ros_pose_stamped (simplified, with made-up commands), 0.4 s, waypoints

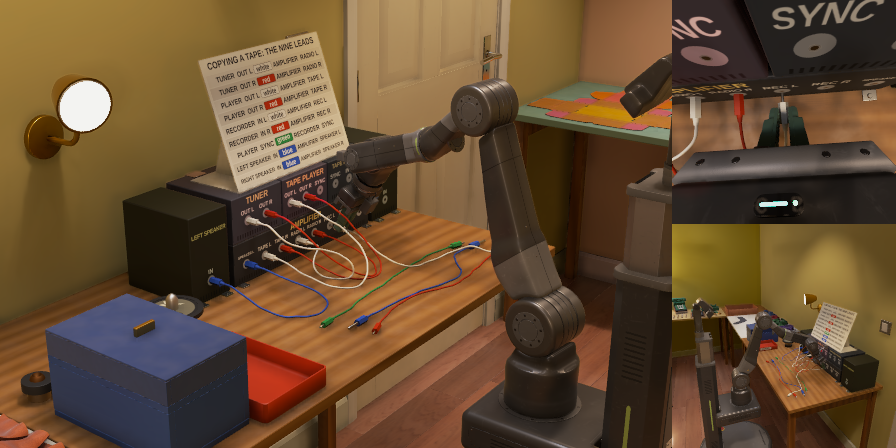R 651 -114 853, 50 1 -86, 1 -100 0, 11. Base. Camera -775 1728 1738, 58 -74 -35, -79 -62 -1
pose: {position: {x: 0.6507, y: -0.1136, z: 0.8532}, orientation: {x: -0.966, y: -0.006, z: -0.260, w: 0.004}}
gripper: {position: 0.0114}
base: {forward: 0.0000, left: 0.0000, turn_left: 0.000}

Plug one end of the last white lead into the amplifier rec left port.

pose: {position: {x: 0.6714, y: -0.1126, z: 0.8541}, orientation: {x: -0.963, y: -0.007, z: -0.270, w: 0.002}}
gripper: {position: 0.0004}
base: {forward: -0.0001, left: 0.0000, turn_left: 0.000}
